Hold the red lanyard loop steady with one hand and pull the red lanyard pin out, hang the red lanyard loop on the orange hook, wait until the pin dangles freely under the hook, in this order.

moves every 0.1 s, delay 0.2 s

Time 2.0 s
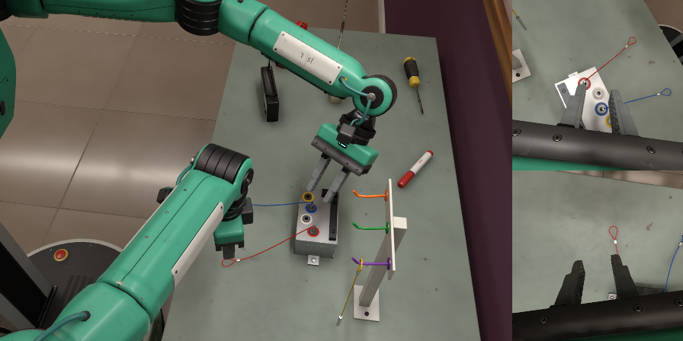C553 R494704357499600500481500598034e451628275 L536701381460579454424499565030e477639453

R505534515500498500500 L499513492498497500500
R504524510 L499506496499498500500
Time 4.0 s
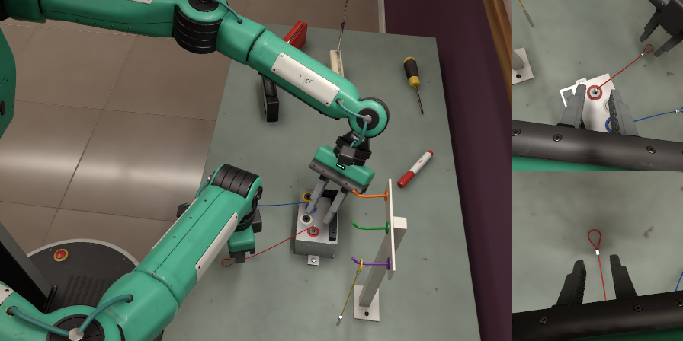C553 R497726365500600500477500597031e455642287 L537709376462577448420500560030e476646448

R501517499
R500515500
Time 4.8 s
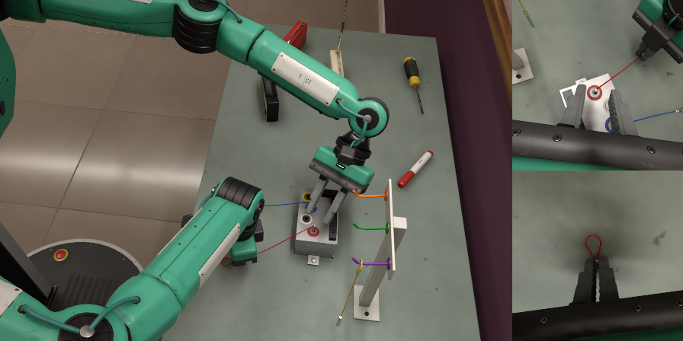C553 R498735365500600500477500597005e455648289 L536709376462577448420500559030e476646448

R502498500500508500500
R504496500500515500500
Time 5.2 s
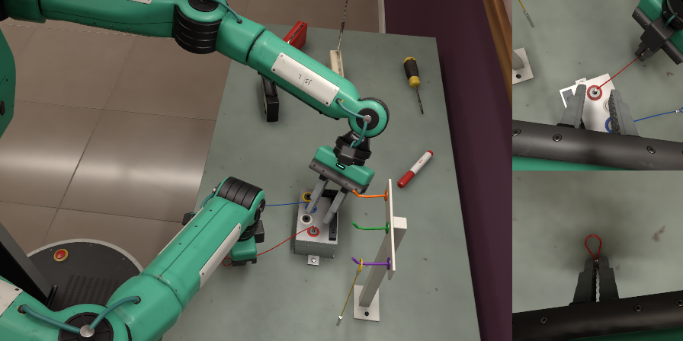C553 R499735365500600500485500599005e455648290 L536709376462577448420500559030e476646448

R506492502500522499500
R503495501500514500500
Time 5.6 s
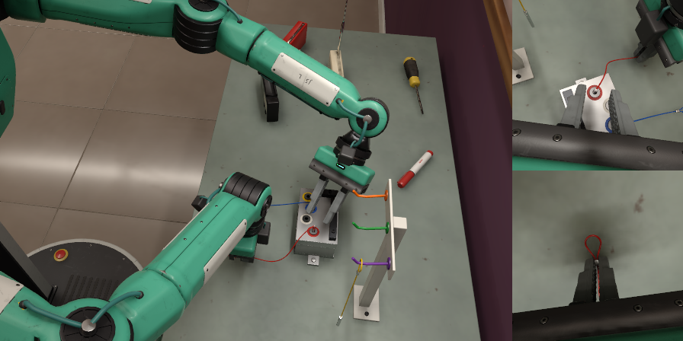C553 R502732366500600500518500598005e456647291 L536709376462577448420500560030e476646448

hold
R499499500
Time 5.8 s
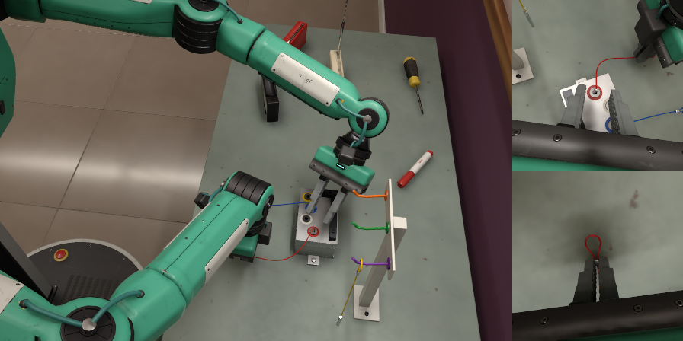C553 R502732366500600500521500598005e456647291 L537709376462577448420500560030e476646448

L498499500
L497501499
L496505497
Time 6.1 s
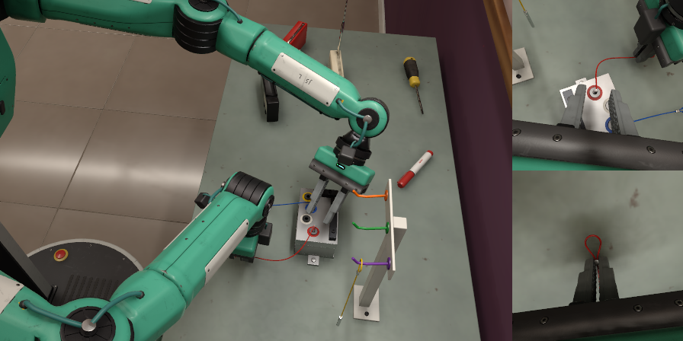C553 R502732366500600500521500598005e456647291 L537709376462577448420500559030e476646448

L494509495
L493511494
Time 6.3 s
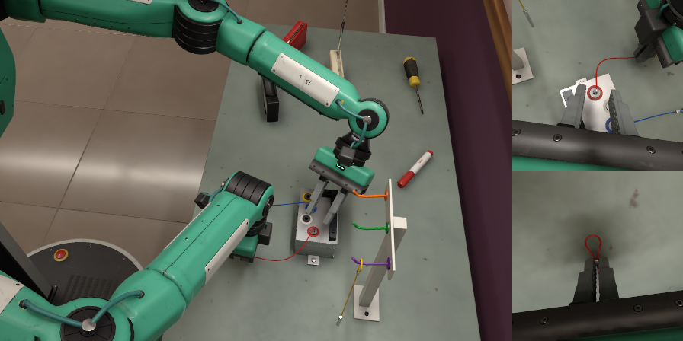C553 R502732366500600500521500598005e456647291 L536709376462577448420500559030e476646448

L493512493
L494511494
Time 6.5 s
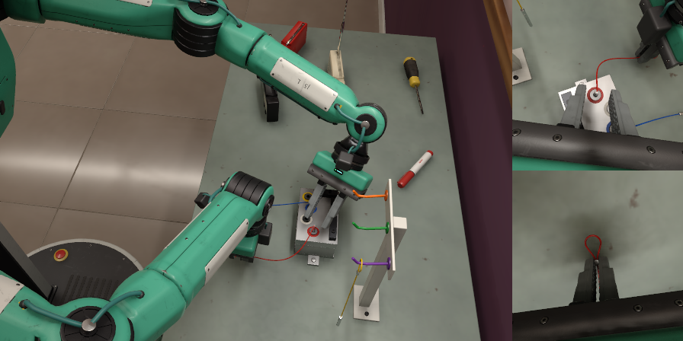C553 R502732366500600500521500598005e456647291 L536712375462577448420500559030e476647447

L495508496
L496504498500500500471
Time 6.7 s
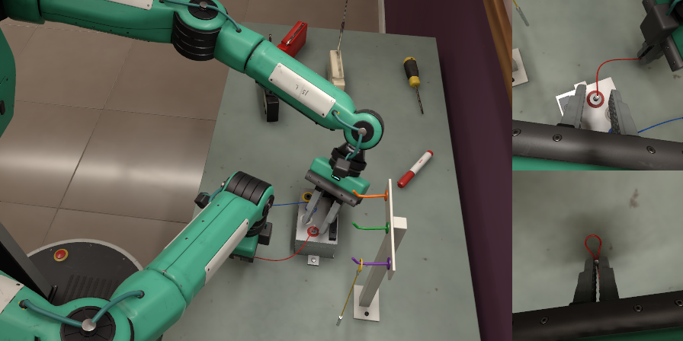C553 R502732366500600500521500598005e456647291 L535715373462577448420500560030e476649446

hold
L497499500
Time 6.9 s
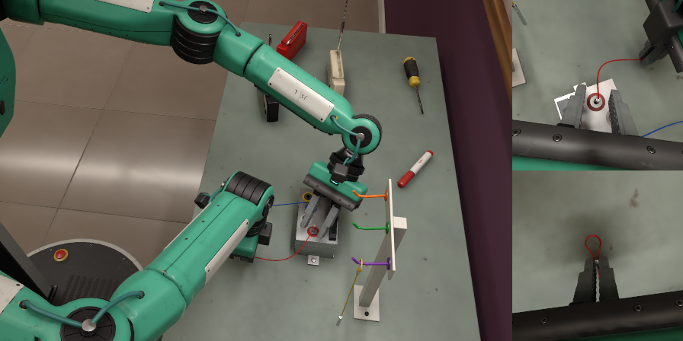C553 R502732366500600500521500598005e456647291 L534716372462577448420500560029e475650445

hold
L498498500
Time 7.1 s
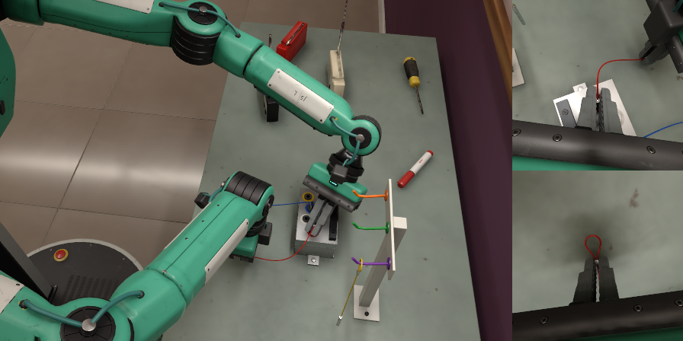C553 R502732366500600500521500598005e456647291 L534717372462576448420500560005e475651445

L498496500
L498493500
L498489500
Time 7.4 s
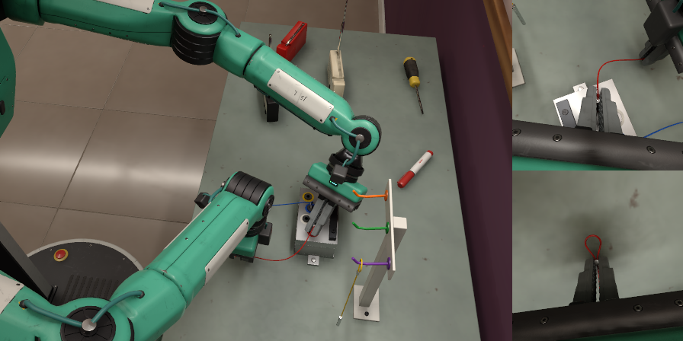C553 R502732366500600500521500598005e456647291 L534717372462577448420500560005e475651445

L498485500
L497485500
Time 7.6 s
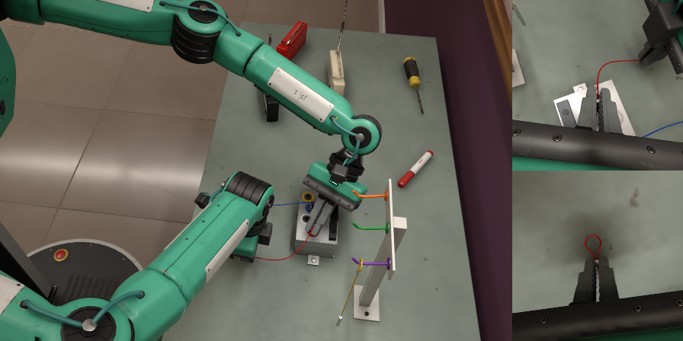C553 R502732366500600500521500598005e456647291 L534716372462577449420500560005e476650445

L496487497498499501500
L494490492494498504500
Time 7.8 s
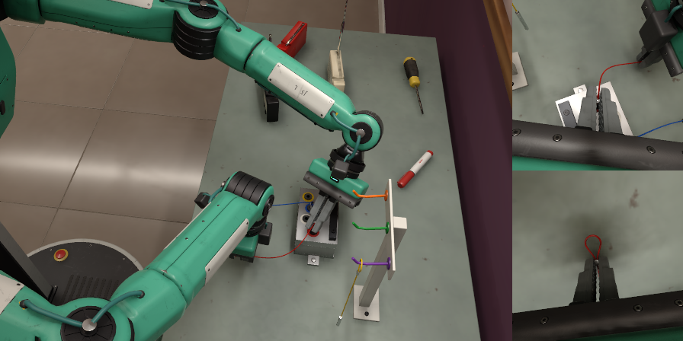C553 R502732366500600500521500598005e456647291 L534712372462577448420500560005e476649446

L490490486490496507500
L486490480486495510500
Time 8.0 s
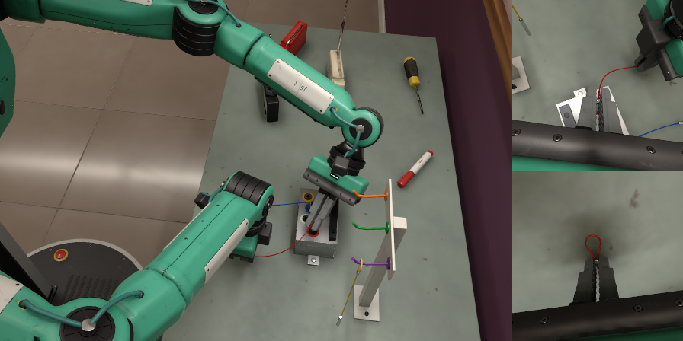C553 R502732366500600500521500598005e456647291 L533710371461575447419500559005e476648448

L486490479485495510500
L489492483488496508500
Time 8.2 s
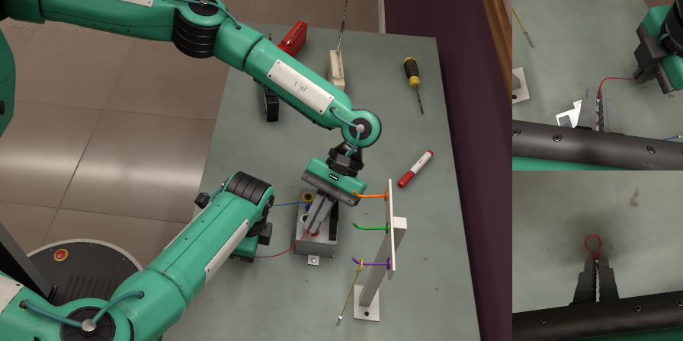C553 R502732366500600500521500598005e456647291 L531708367459568439417500556005e476649448

L492494490492497505500
L495497495
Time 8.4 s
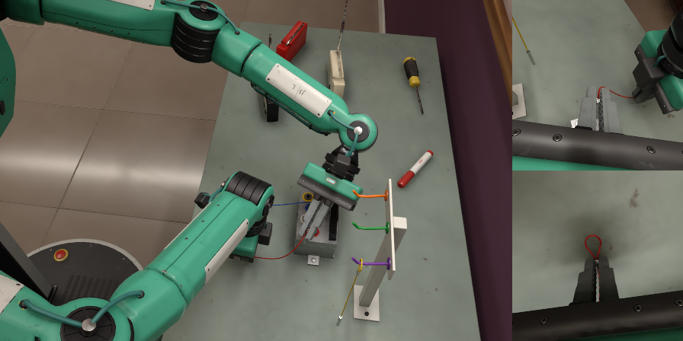C553 R502732366500600500521500598005e456647291 L529706363456558431416500553005e475653449

hold
hold
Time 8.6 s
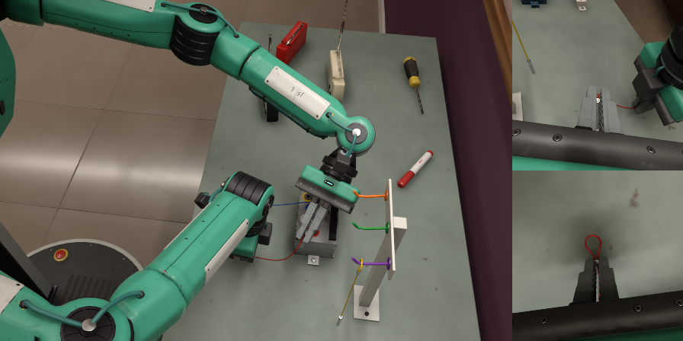C553 R502732366500600500521500598005e456647291 L528706361456553428415500552005e474655449

hold
R500495500500502500500
R501489500500505500500
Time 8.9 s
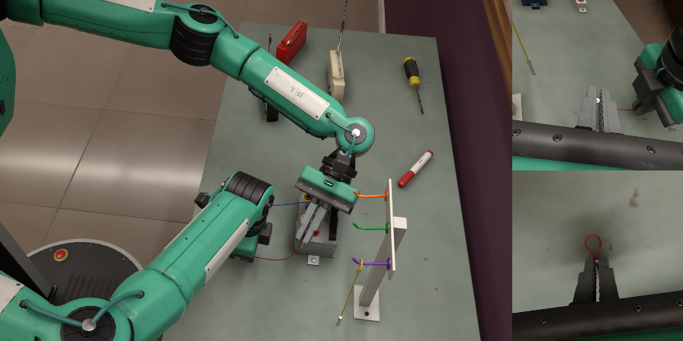C553 R502732366500600500521500598005e456647291 L528706361456553428415500552005e474655449

R502481499500510500500
R504474499500515500500
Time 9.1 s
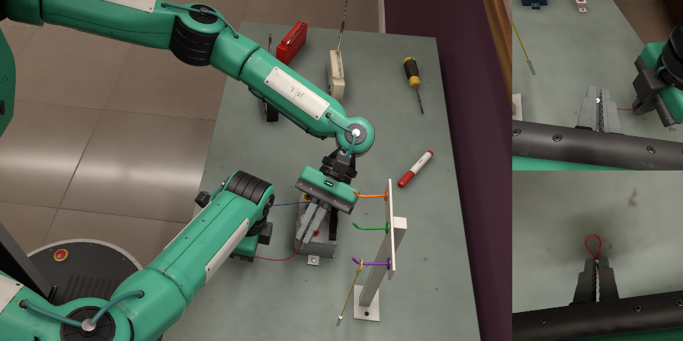C553 R502731366500600500523500597005e456647291 L528706361456553428415500552005e474655449

R506467499500523501500
R507464499501531503500
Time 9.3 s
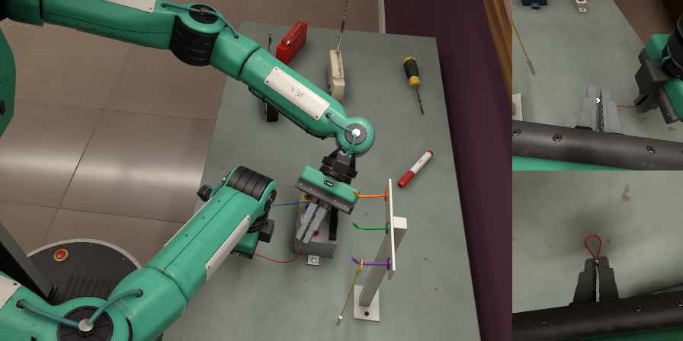C553 R503727366500600500531500595005e456645290 L528706361456553428415500552005e474655449

R507464499503538504500
R507464498504542504500
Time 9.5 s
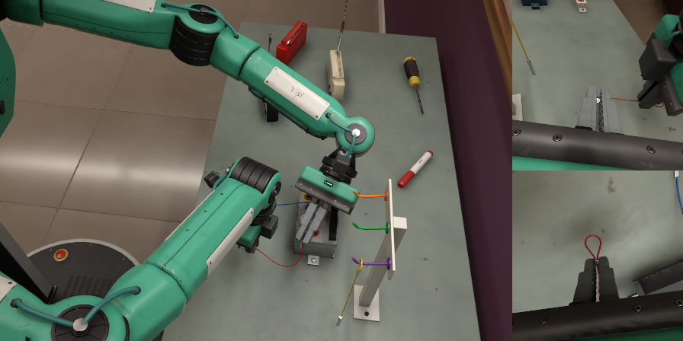C553 R505719366499600501549500587005e456642290 L528706361456553428415500552005e474655449

R507466498505545504500
R508467498506547503500
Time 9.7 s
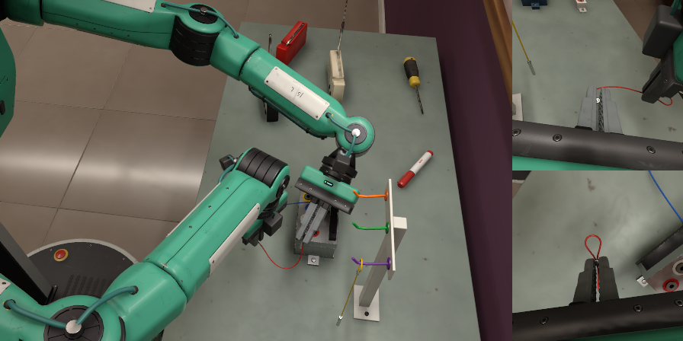C553 R506712366496600504572500570005e456639289 L528706361456553428415500552005e474655449

R508468499508547502500
R508468498509547501500
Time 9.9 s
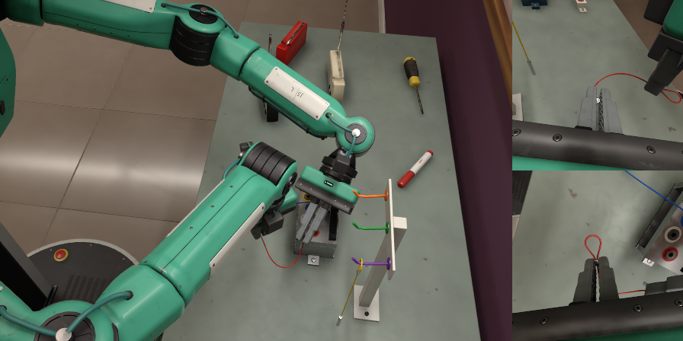C553 R508705365495599510591500542005e456637286 L528706361456553428415500552005e474655449

R510468498511546499500e491490480
R514468497512546497500 Le502498492
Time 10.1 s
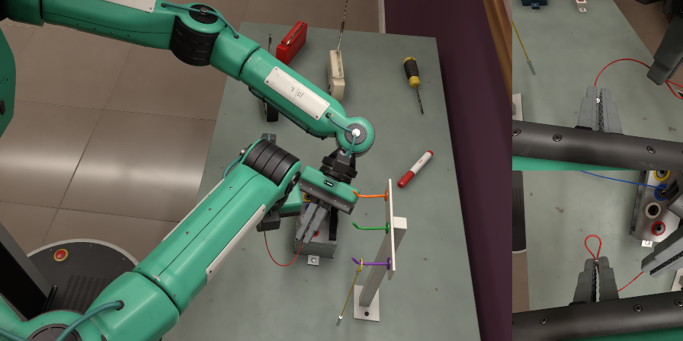C553 R510698365499599517600500508005e455635283 L528706361456553428415500552005e474655449

R516469497513546495500
R517469497514545492500
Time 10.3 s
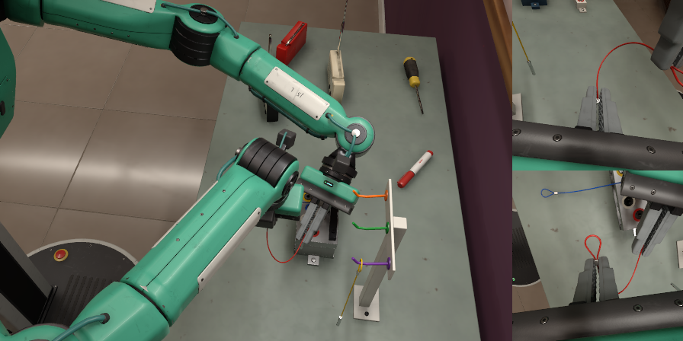C553 R513691364507597524597499475005e453633279 L528706361456553428415500552005e474656449

R517469496513544489500
R519469496511544487500 L498499501
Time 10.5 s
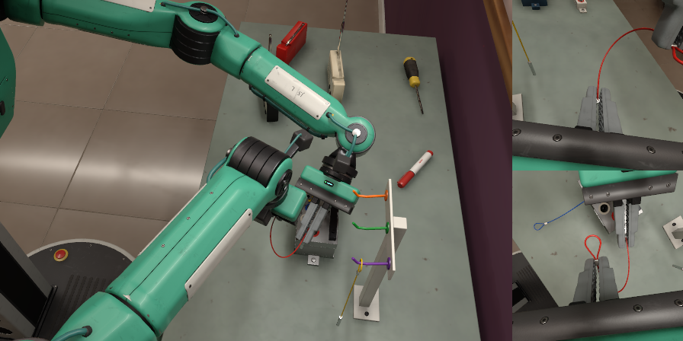C553 R517685364520594529583500444005e450630274 L528706361456553428415500552005e474654449

R520471497508541486500
R521473497506538486500
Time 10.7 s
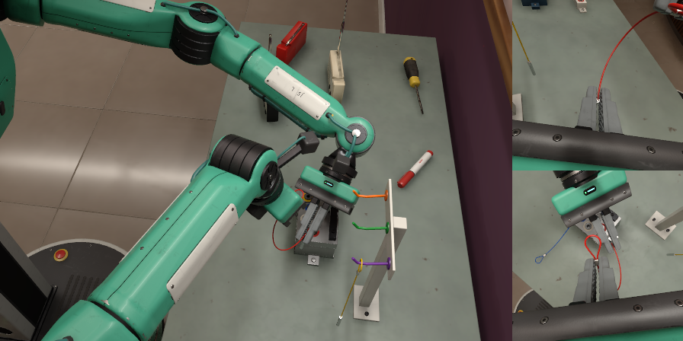C553 R521679362537589528561500421005e448628270 L528706361456553428415500552005e474655449

R522475497503534487500
R523477497501529489500
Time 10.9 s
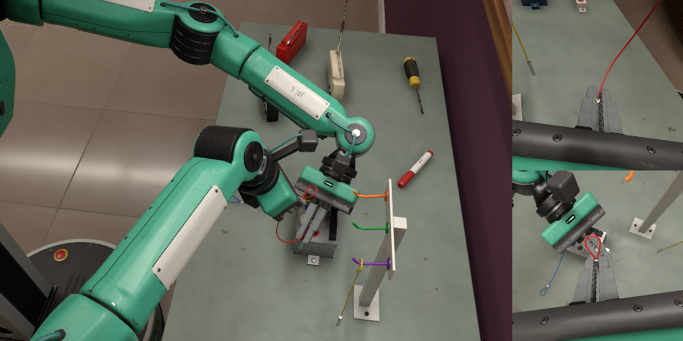C553 R525673362553582520535500406005e448626270 L528706361456553428415500552005e474655449

R521482498500523491500
R516486499500516493500
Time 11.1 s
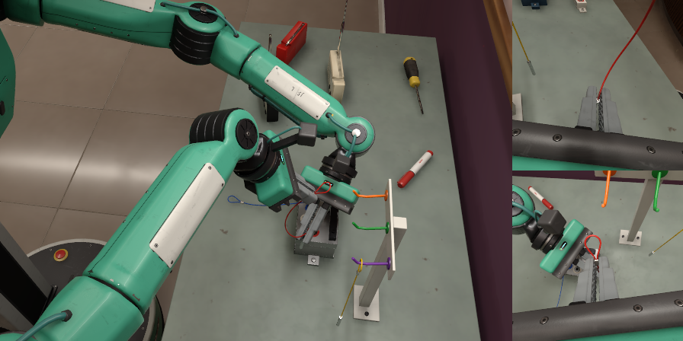C553 R530668361563577508513500401005e450624274 L528706361456553428415500552005e474655449

R511490499500510496500
R507493498500506498500
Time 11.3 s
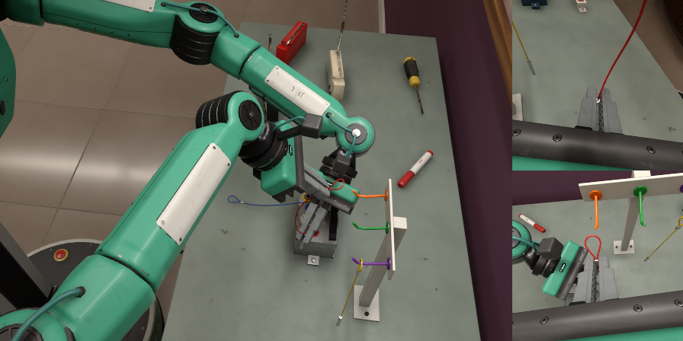C553 R535664361568573498497500400005e453623279 L528706361456553428415500552005e474655449

R502497499500503499500
hold
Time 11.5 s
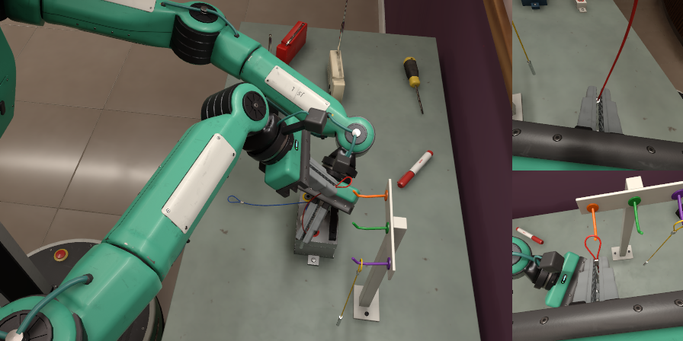C553 R537663360569572494491500400005e454622282 L528706361456553428415500552005e474655449

hold
hold
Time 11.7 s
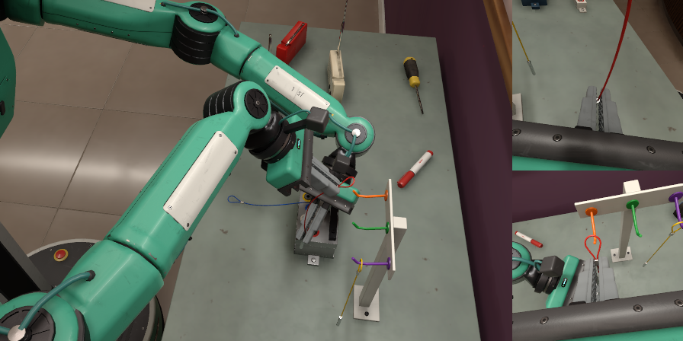C553 R538662360570571493489500401005e454622282 L528706361456553428415500552005e474655450

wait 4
L498499500500500500517
hold
hold
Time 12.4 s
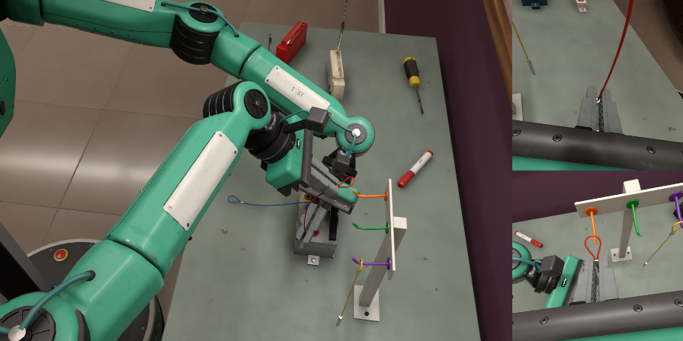C553 R537662360570571493489500401005e455622282 L528706361456553428415500552005e474655450

hold
L499498502
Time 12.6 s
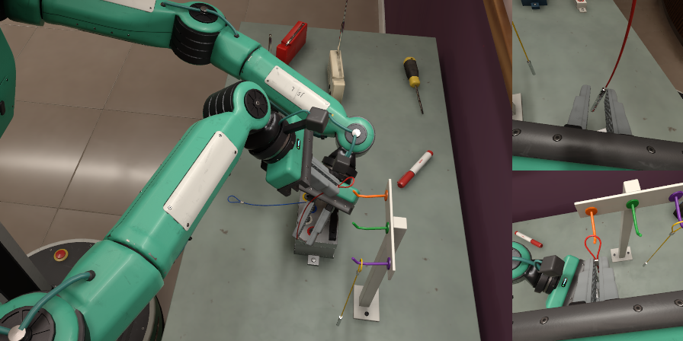C553 R537662360570571493489500401005e454622282 L528706361456553428415500552022e474655449

L501496504
R499501501 L503493509
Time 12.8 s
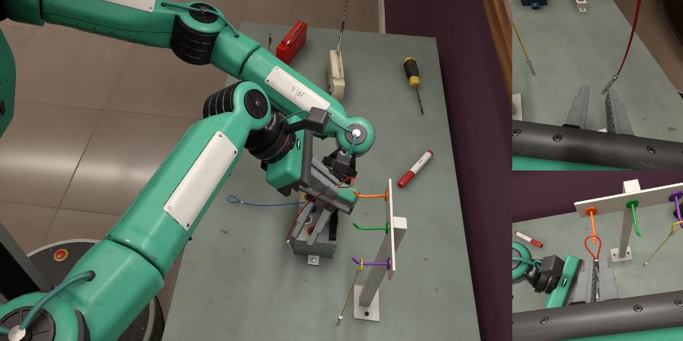C553 R537662360570571493489500401005e454622282 L528706361456553428415500552022e474655449

R500502501 L506490513
R502505500 L508487519
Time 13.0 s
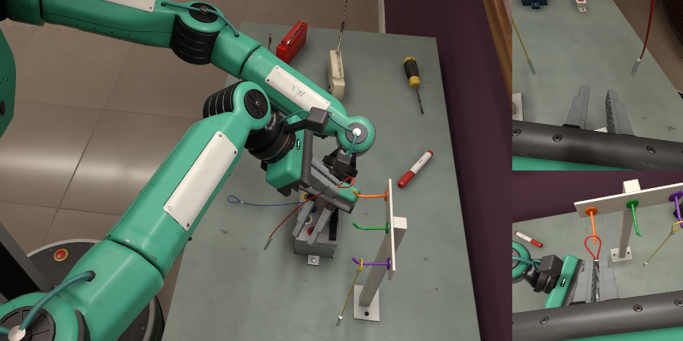C553 R537662360570571493489500401005e454622282 L528705362456553428415500552022e474654449

R504508499 L507485524
R505511499500500498500 L504483530
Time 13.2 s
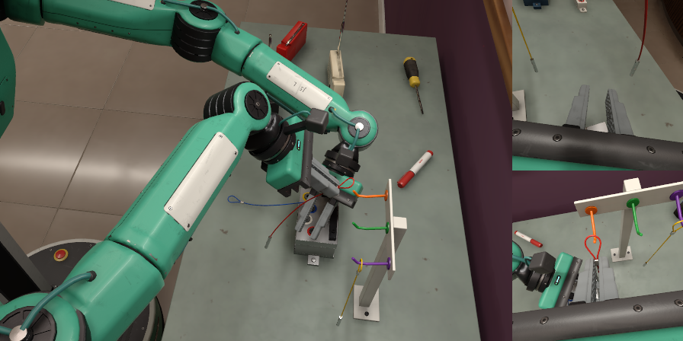C553 R538663360570571493489500401005e455623283 L530704364456553428415500552022e475653450

R505510500499500496500 L499482536
R505509500499500495500 L494482540
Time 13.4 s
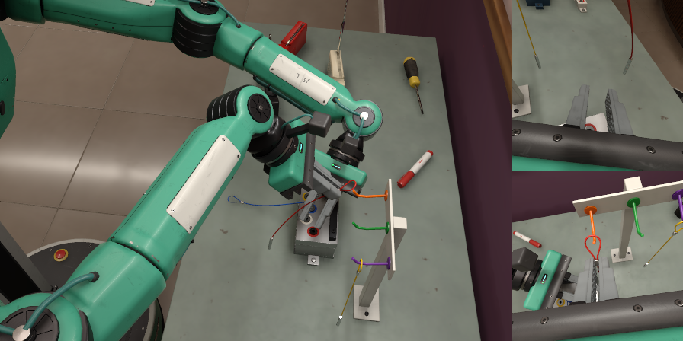C553 R539665360570571493489500401005e455624283 L532701369456553428415500552022e475652453

R506508500499500493500 L491482543
R507507499499500491500 L490482541
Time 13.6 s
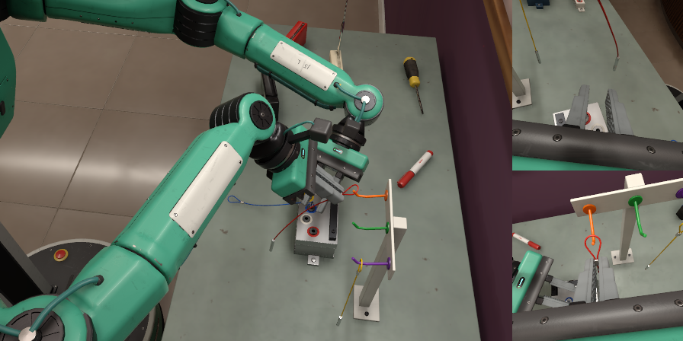C553 R540667360572569492489500401005e455625283 L532697376456553428414500552022e475650460

R508507498499500488500 L491484536
R507506498499500486500e500510501 L493487528e496492520
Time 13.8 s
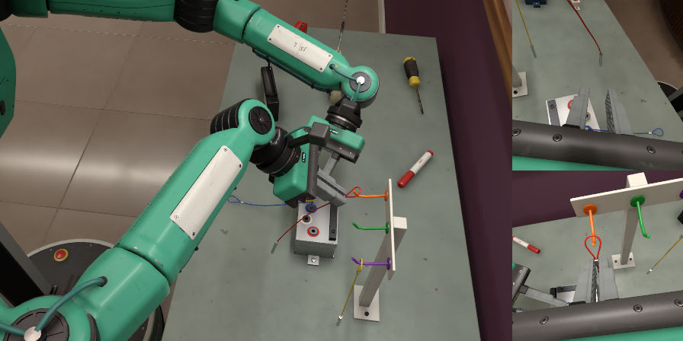C553 R542669360575566492489500401005e455627283 L530694386456553428414500552022e473649470

R506505498498500484500 L495491519
R504504499498500486500 L496495510
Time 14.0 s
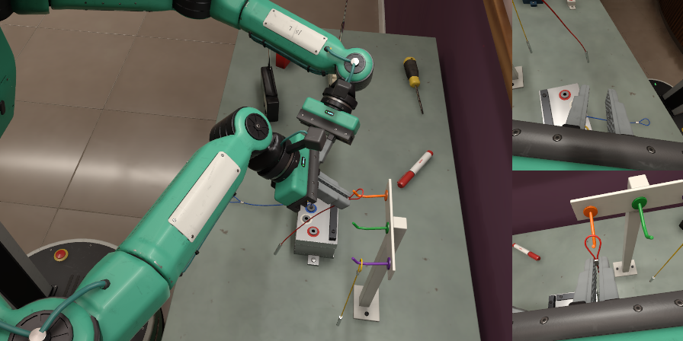C553 R544671360580560491489500401005e455629283 L529690394457553428414500552022e471647478

R502503500499500491500 L497498504
R501500499500500495500
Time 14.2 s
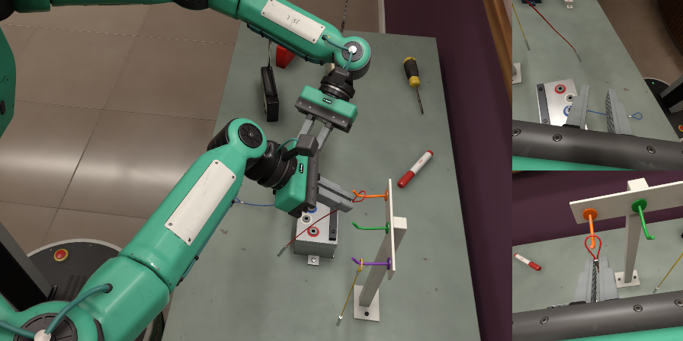C553 R545672359586550490489500401005e455631283 L528688398456553428414500552022e470645483

R499499499
hold
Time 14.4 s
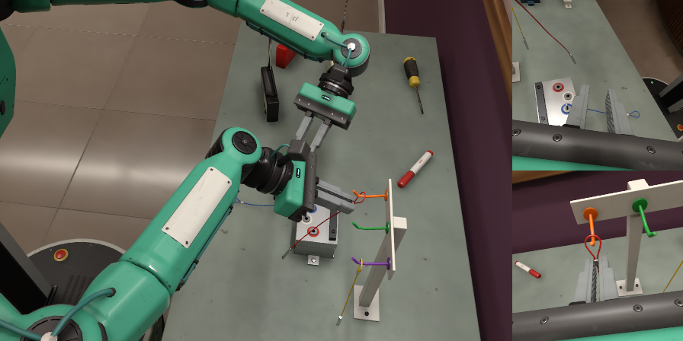C553 R546673359589544490489500401005e455633283 L527688399456553428414500552022e470645484

hold
hold
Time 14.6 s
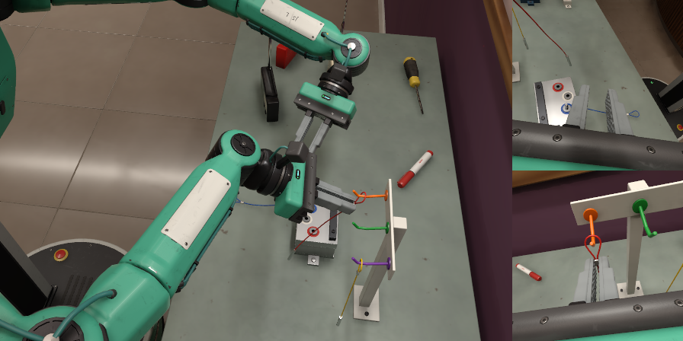C553 R546673359590542490489500401005e455634283 L528688399456553428415500552022e470645484

hold
hold
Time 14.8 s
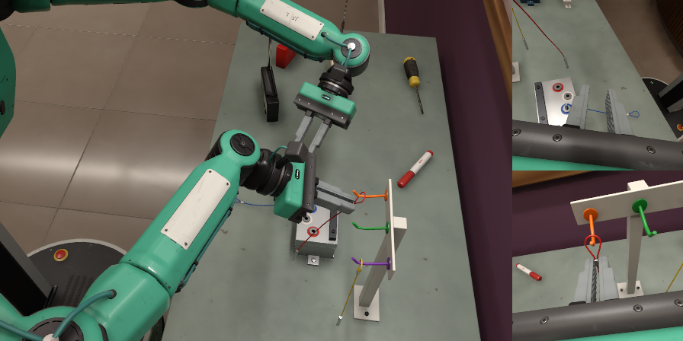C553 R546673359590542490489500401005e455634283 L527688399456553428415500552022e470645483

R499499498 L499499498
hold
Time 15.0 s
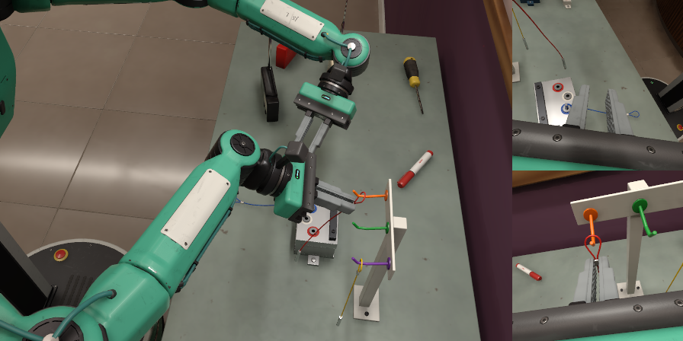C553 R546673359590542490489500401005e455634283 L527688399456553428415500552022e470645483

hold
hold
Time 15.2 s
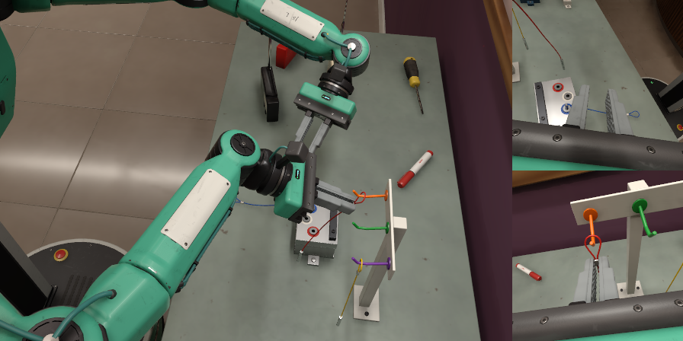C553 R546673359590542490489500401005e455634283 L528688399456553428415500552022e470645483

L499499500
hold
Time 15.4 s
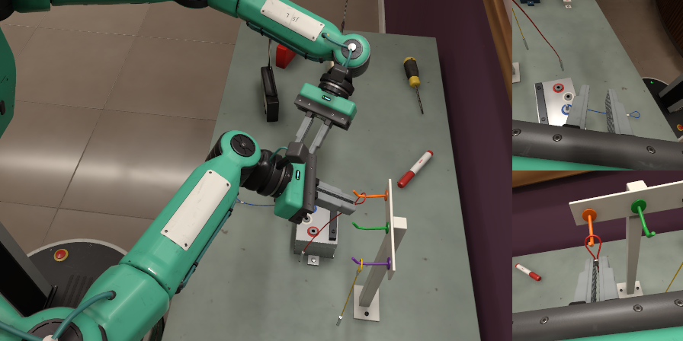C553 R546673359590542490489500401005e455634283 L528688399456553428415500552022e470645483

hold
hold
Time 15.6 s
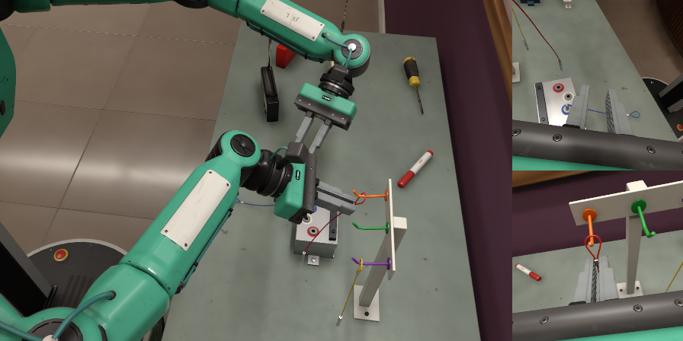C553 R546673359590542490489500401005e455634283 L528688399456553428415500552022e470645483

hold
hold
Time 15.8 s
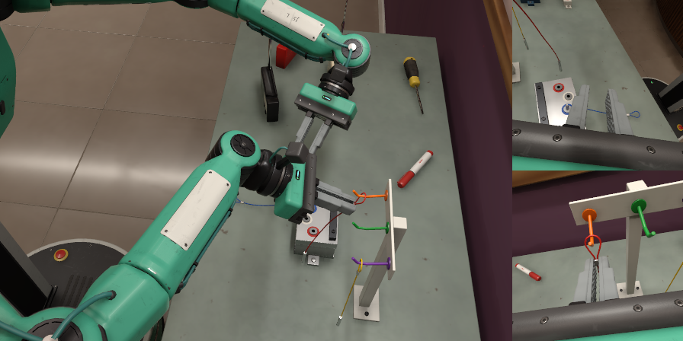C553 R546673359590542490489500401005e455634283 L528688399456553428415500552022e470645483

hold
hold
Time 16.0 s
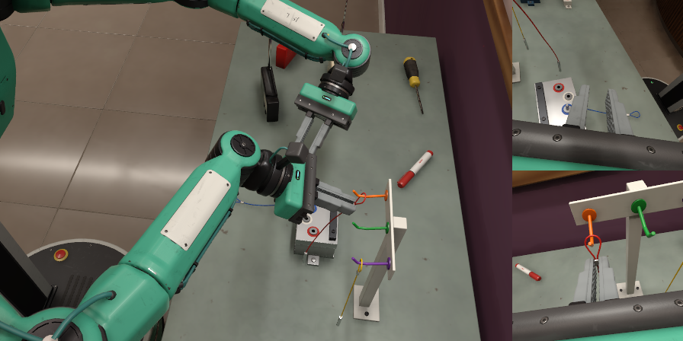C553 R546673359590542490489500401005e455634283 L528688399456553428415500552022e470645483

hold
hold
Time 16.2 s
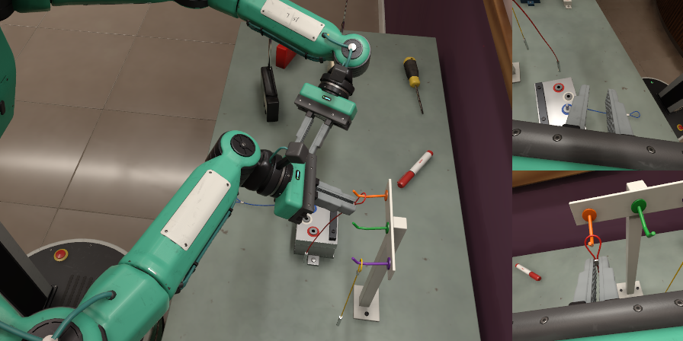C553 R546673359590542490489500401005e455634283 L528688399456553428415500552022e470645483

hold
R499499499500500500517
